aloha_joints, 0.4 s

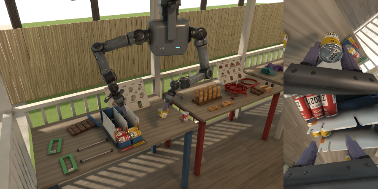R joints 32 80 -66 103 -54 -1 -7, 331 -423 1041, 2 26 -96, -92 -36 -12, 74. L joints 8 16 -56 103 -39 -63 -21, 295 -77 999, 19 -37 -91, 83 -43 35, 54. Torso joints 691. Base. Camera 1746 -396 1872, -89 8 -44, 11 99 -4
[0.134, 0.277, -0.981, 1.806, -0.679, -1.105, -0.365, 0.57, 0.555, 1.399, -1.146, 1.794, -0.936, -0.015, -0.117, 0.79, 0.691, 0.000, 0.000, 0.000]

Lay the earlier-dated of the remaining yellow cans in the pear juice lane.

[0.241, 0.230, -1.203, 1.864, -0.319, -1.014, -0.458, 0.45, 0.461, 1.498, -1.122, 1.966, -0.686, 0.346, 0.020, 0.79, 0.691, 0.000, 0.000, 0.000]
